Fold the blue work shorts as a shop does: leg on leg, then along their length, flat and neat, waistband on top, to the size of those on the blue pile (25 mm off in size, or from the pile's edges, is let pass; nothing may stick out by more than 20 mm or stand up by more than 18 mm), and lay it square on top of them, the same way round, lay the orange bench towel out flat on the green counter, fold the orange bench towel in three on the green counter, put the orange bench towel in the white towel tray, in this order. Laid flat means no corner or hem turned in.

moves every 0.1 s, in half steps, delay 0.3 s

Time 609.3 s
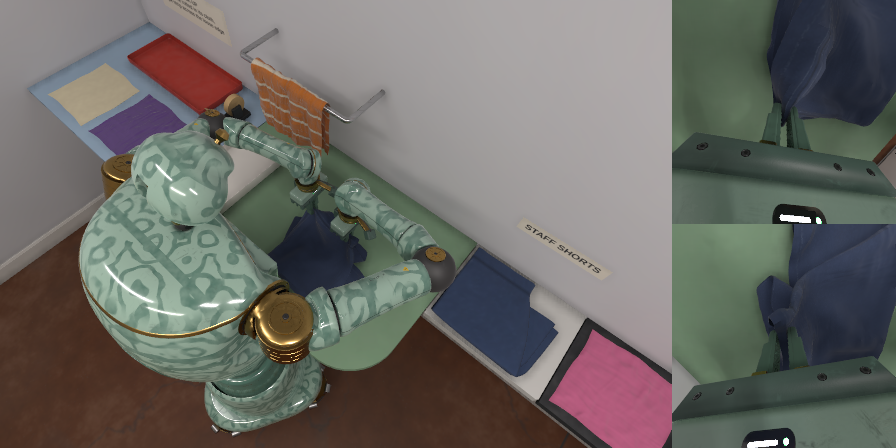C559 R505760395497600502435500424012e546686335 L479760415503600497435500424010e412704450

R491474489503500497500 L492474490503500497500
R490466488 L490466488503500497500
R487458485503500497500 L487458485503500497500
R485454484503500497500 L485454484503500497500
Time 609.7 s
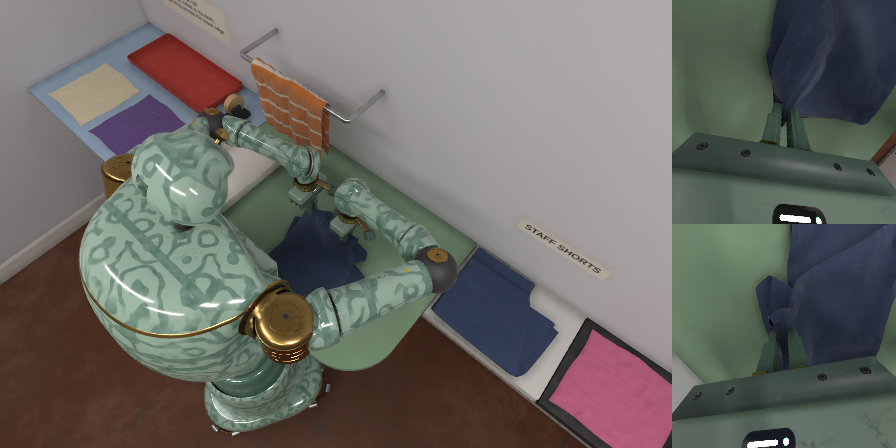C559 R505757393497600504435502424012e547684333 L479757414505600498435501424010e412702451

R486452482503500497500 L487452485504500498500
R488450484503500497500 L488450486504500498500
R490450488503500497500 L491450486504500496500e505468507
R491450489503500497500 L491450489504500496500e503470506
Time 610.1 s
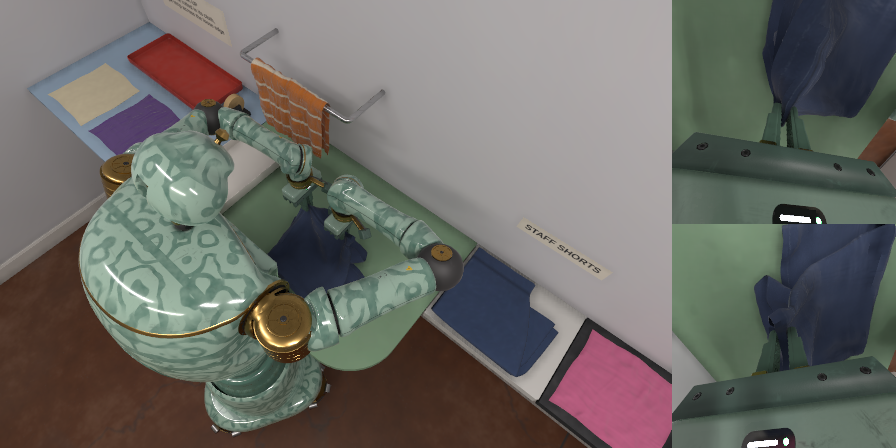C559 R502747390500600507435505424012e548677332 L476747411507600500435505424010e412695453

R492450490503500497500 L494450492503500497500
R494450492503500497500 L495448493503500497500
R494450495503500497500 L495448493504500498500
R494450495503498497500 L494448495504500498500
